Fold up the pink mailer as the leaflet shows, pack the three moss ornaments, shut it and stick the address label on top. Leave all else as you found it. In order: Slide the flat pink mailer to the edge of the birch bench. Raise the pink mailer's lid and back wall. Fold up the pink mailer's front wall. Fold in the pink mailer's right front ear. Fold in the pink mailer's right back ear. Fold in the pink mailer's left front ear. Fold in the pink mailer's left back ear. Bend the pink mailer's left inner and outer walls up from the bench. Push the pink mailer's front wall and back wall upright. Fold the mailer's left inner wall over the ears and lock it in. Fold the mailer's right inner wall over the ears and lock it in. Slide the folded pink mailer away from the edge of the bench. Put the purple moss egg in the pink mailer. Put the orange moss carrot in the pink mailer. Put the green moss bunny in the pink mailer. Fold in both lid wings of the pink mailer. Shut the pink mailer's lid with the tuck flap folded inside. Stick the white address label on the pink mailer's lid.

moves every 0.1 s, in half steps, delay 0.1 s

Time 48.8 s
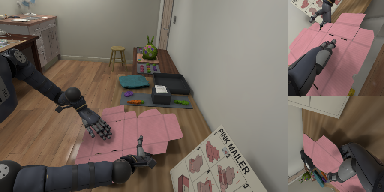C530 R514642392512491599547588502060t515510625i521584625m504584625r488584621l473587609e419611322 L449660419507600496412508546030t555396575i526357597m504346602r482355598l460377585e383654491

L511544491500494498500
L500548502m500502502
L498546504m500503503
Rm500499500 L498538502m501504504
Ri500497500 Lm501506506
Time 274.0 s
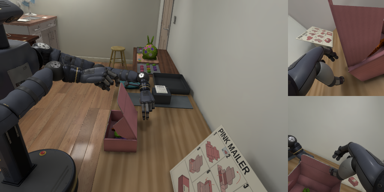C530 R474587420558576530579439502031t515524624i524570626m507570625r490540566l479539559e399588331 L514644446512595470492531595059t515490624i524416625m506416625r490460566l478461560e438612515

L495508429
L498504468
hold
hold
hold
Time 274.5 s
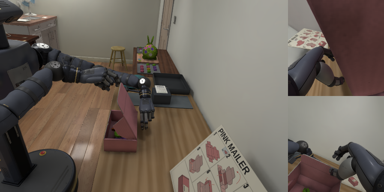C530 R474587419558576530579439502031t515524624i524570626m507570625r490540566l479539559e399588331 L513646432511596474497526596060t515491624i524416625m506416625r490460566l478461560e440609503

hold
hold
R500500498 L498498500
hold
hold
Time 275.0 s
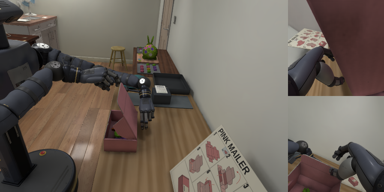C530 R474587419558576530579439502031t515524624i524570626m507570625r490540566l479539559e399588331 L513646432511596474496526596060t515491624i524416625m506416625r490460566l478461560e440610503

R502504502500500498500i500498499
R517530511499502492500t500502500m499499500 L492500499
R533554520499502488500t500510498i500494499m499496499r500500498l500500499 L482500499
R537556520501500492500t500503500i500499500m500499500r500500499l500501500e517538521 L480500501
R531542516t501510498i499495500m500495499r500500498l500500498 L480500501500502500500
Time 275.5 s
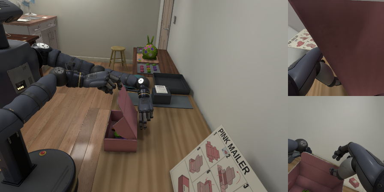C530 R478593421562573529576435501027t515527624i524567625m506569625r490540566l479539559e401593333 L511646432512596474496526596060t515491624i524416625m506416625r490460566l478461560e440611506

R517520509t500499500i500501500m500500501r500500501l500500501 L486498499
Rt500496501i500502501
hold
Rt500500501i500497500m500497500
Rt500504500i500494500m500495500 L500500500
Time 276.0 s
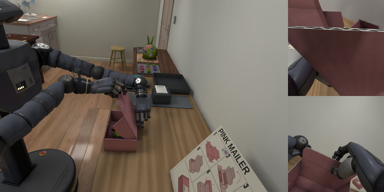C530 R482599424563572529575434502025t515528624i523567626m506567625r490540566l479539560e403596335 L508646431511596474497526596060t515491624i524416625m506416625r490460566l478461560e439613509

R500500500t500505500
Rt500504500i500495500m500495500
Rt500503500i500495500m500495500
Rt500504500i500495500m500495500
Ri500495500m500495500
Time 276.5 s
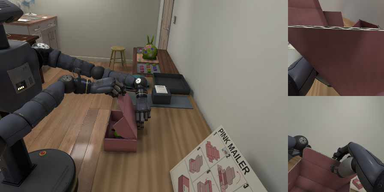C530 R482599424563572529575434502012t516533624i523560626m506560625r490540566l479539560e403596335 L509646431511596474497526596060t515491624i524416625m506416625r490460566l478461560e439613509

Rt499504500i500494500m500495500
Rt499504500i500494500m500495500
Rt500504500i500496500m500495500
Rt500504500i500500499
Rt501506498i499494498m500497498l500500499
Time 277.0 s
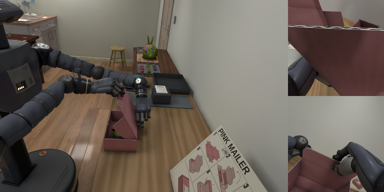C530 R482599423563572529575434501001t515537625i524554626m506553626r490540566l479539560e403596335 L509646431511596474497526596060t515491624i524416625m506416625r490460566l478461560e439613509

Rt502518492i497489495m499492495r500500497l500500498
Rt504528486i496483493m499487492l501500497
Rt504530485i495483492m499486492r500500497
Rr500500497l501501497
Rt503530485i492485493r500500497
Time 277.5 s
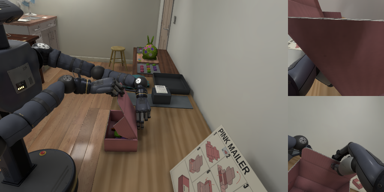C530 R482599423563572529575434501000t516539624i527551625m508552625r490540563l479539557e403596335 L509646431511596474497526596060t515491624i524416625m506416625r490460566l478461560e439613509

Rm500486492l500500498
R498500500500500496500r500500497l500500498
R490506499499500484500
R480512501500500470500i491484493r500501497l500501498
R476516498500500464500
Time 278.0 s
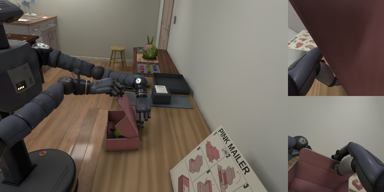C530 R481600423567569529572430501000t517539624i528551625m507552625r490540559l479540554e402599335 L509646432511596474497526596060t515491624i524416625m506416625r490460566l478461560e439613509

R478518499501500462500
R482520499501500462500i491483491r500501499l500501498e474560500
R482520501501500462500e474558502
R482524501501500462500e472560506
R482526501501500462500r499501499e471560508
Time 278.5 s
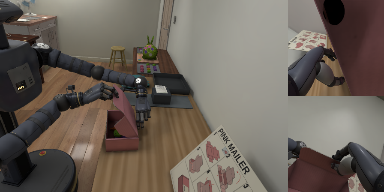C530 R476602423586541530543410500000t517540624i526552626m507552625r490541557l478541551e395615334 L508646431511596474497526596060t515491624i524416625m506416625r490460566l478461560e439613509

R482528501501500462500e473556510
R484532501498500464500
R484536501498500474500
R486538503499500484500
R488536503501500492500
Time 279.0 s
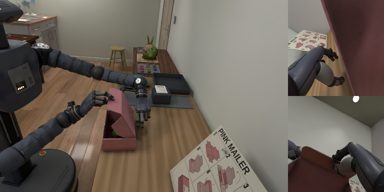C530 R472607423595511530512401500000t517540623i526552626m507552625r490542556l478542551e388628336 L508646431511596474497526596060t515491624i524416625m506416625r490460566l478461560e439613509

R490538501500500496500
R494540500
R498540500
R500538498
R504534498e500502504
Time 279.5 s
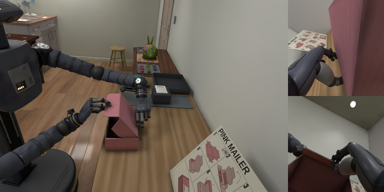C530 R469616423595506530506400499000t516539624i525551625m507552625r490542556l478542551e385633337 L509646432512596474497526596060t515491624i523416625m506416625r490460566l478461560e439613509

R506526498e502500502
Li502500500
Ri494484493m498486492r500501499
R510510499
Rt502523490i495488495m499489494r500501500 Li503500500
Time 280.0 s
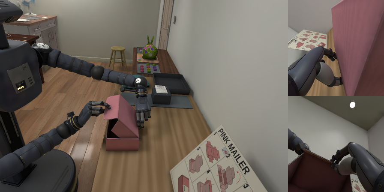C530 R468619423595505530506400499000t516539624i525551625m507552625r490542556l478542551e385634338 L509646432512596474496526596061t515491624i522416625m506416625r490460566l478461560e439613508

R512512497t502508497i499496498m501495497r500499500
R514514497497504508500t501499500i501501500m502500500
R512516499t501497500i502502500m500502500 Li503500500
R512514501499504508500t501500500i501500499m501500500 Li503500500
R512512501499506508500t500499500i501501499m500501500
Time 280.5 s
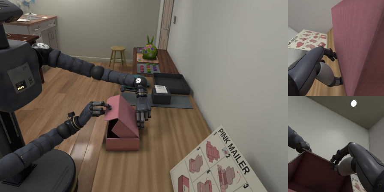C530 R469621423595507529508400500003t516536624i525553626m507555625r490542556l478542551e385634338 L509646432512596474496526596061t515491624i523416625m506416625r490460566l478461560e439613509

R510510501499506508500t500496500i501504499m500503500r500500501 Li503500500
R510512501497504508500t500487500i501514500m500513500r500500503l500499501
R512514501497502508500t499494500i499509500m499505500r500499503l501498505
R512520501499502508500t499490500i497516499m499511499r500499507l500499504
R510524499499502510500t499498500i497509499m498505499r500499505l500500505
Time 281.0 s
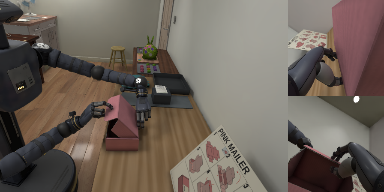C530 R471623424596513525513401501025t516527624i526565625m508568626r490541558l478540552e385635339 L509646432512596474496526596061t515491624i524416625m506416625r490460566l478461560e439613509

R514530499499502514500t500490500i496516498m498512498l500499504
R518532497499500514500t500496500i497509499m498504499r500500502l501499504
R524534498499500516500t500491500i497512499m498506499r500500502
R528534498499500518500m498500500r500500502
R522524497i502500501m498496500r500500502
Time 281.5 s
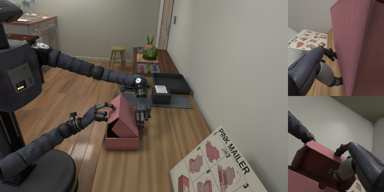C530 R473629424594521525522402501051t515519624i521583624m506587624r490540564l479539559e385636340 L509646432512596474496526596061t515491624i524416625m506416625r490460566l478461560e439613509

R512510497499502508500i503494502m499490501 Li502500500
R496492498i503493502m500489501
R482476497500500506500m500489501e499484486 Li501500500
R482466497502500506500m500491500e501480484
R490462497500500506500m500493500
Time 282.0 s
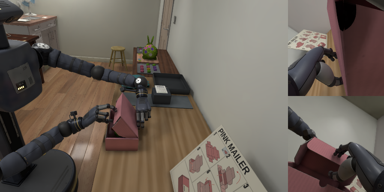C530 R472629424593527524527404502052t515514624i524580626m505582625r490540566l479539559e385635339 L509646432512596474497526596061t515491624i525416625m506416625r490460566l478461560e439613509

R498460498500500504500
R500460500m501498501
R500474500500500502500m501500501
Li499500500
Rm500501500
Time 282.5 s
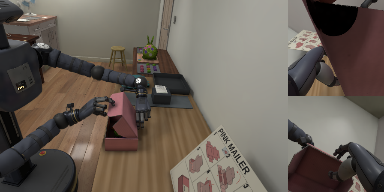C530 R471619424592530524530405502049t515514624i524580626m506576625r490540566l479539559e387631337 L509646431511596474497526596061t515491624i525416625m506416625r490460566l478461560e439613509

Rm500502500
R498498500500500502500m500502500
R478482495499500510500m500502500 L500500502
R461464489499502518500m500502500e498470476
R470458494498502526500e513460481 L498498502500498500500
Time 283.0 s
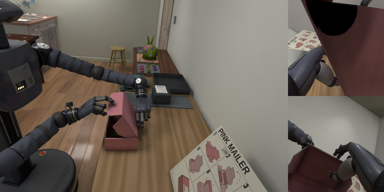C530 R469618423591533524534406502050t515514624i524580626m506578625r490540566l479539559e386630336 L509646432511596474497526596061t515491624i524416625m506416625r490460566l478461560e439613509

R492462501498500532500t500499500e531450490 L498500502
R506464506498500536500m500501500 L500502504
R510464505498500536500
R508466505498500536500 L500500502500498500500
R508468505497500538500t500499500i500501500 L498498502
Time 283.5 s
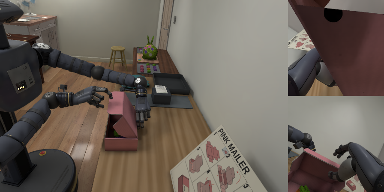C530 R466608423578559522560420504051t515514624i524580626m506580625r490540566l479539559e394616333 L508646432511596474496526596061t515491624i524416625m506416625r490460566l478461560e439613510

R510470505495500538500
R514474505496500536500e533436512 L500500502
R516480503498500536500 L500500502
R518484501498502536500i500501500m500501500 L498500504500498500500
R520488503498502536500
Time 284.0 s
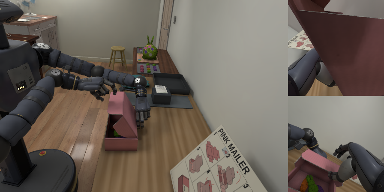C530 R469601424553582520583445506053t515513624i524580626m506580625r490540566l479539559e404600337 L508646433512596474495526596061t515491624i524416625m506416625r490460566l478461560e439613510

R522494503498500536500
R526500502498500536500 L500500502
R528502500498500536500t500499500i500501500m500501500
R530508502498500536500 L498500502500498500500
R532512502498502534500
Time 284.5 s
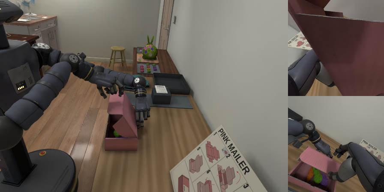C530 R474600424522596517597477507054t515513624i524581626m506581625r490540566l479539559e411591345 L508646433512596475495526596061t515491624i524416625m506416625r490460566l478461560e438614512

R532514500496502534500 L500500504
R532516500496500534500
R528524502498500532500 L500498502
R522532501498500526500t501501500e516494531 L498498502500498500500
R508538503499500514500t501505500i500497500m500497500r500500499e505502510
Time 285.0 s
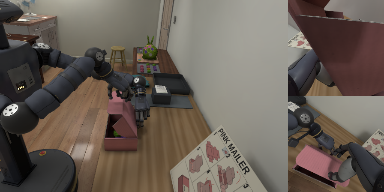C530 R481605425489598513599510507055t514512624i524582626m506582625r490540566l479539559e417587357 L508646434512596475494526596061t515491624i524416625m506416625r490460566l478461560e438614513

R496538502500502500500t500502500i500498500m500498500r500499500e496520494 L498500502
R490534501501502488500t500506500i500497500m500497500r500500499e491528481
R488530499501500480500t500499500i500499500m500499500r500500501
R486530499500500476500
R486528499502500474500
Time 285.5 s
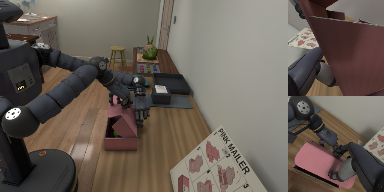C530 R481615425491599513599509507050t515515625i524579626m506580625r490540566l479539559e416591354 L507646434512596475493526596061t515491624i524416625m506416625r490460566l478461560e438614513

R488528499502500472500
R490530499502500472500i500499500m500499500
R490530499502500470500t500506499i500497499m500497499r500500498l500500499
R492530499502500468500t500509499i499496499m500496499r500500497l500500498
R494532498502500466500r500500497
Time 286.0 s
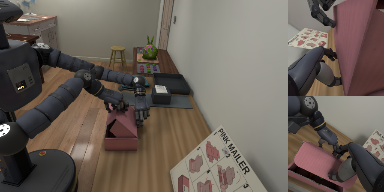C530 R479622425517597515598482506051t515513624i524578625m506578625r490540566l479539559e410601346 L507646434512596475493526596061t515491624i524416625m506416625r490460566l478461560e438614513

R494534498502500466500t500507500i500497500m500497500r500500497l500501498
R494534500502500468500t500506500m500497500r500501498
R492532499502502468500i500498500m500497500l500501498e473542486
R490534499502502470500r500501499
R490534497502500472500t500504500m500499500
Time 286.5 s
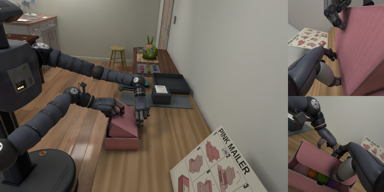C530 R477630425546587517588453505042t515518624i524574625m506574625r490541561l478540556e403612341 L508646434513596475492526596061t515491624i523416625m506416625r490460566l478461560e438614513

R488532497501500478500t500501500m500501500l500500501
R490530499501500486500t500499500i500501500r500499501
R494520500t500498500i500502500m500502500 Li502500500
R500508498500500498500
hold
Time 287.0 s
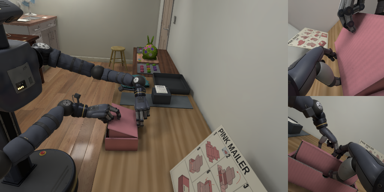C530 R474636425560578518579439505045t515516624i523575625m506576625r490540562l478540556e396621339 L508646434512596475492526596061t515491624i523416625m506416625r490460566l478461560e438614513

hold
R502500500495504514500t500498500i500502500m500502500
R500496502490506529500t500496500i500504500m500504500
R500494504488504535500
R498496504488504535500t500496500i500505500m500504500e539454519
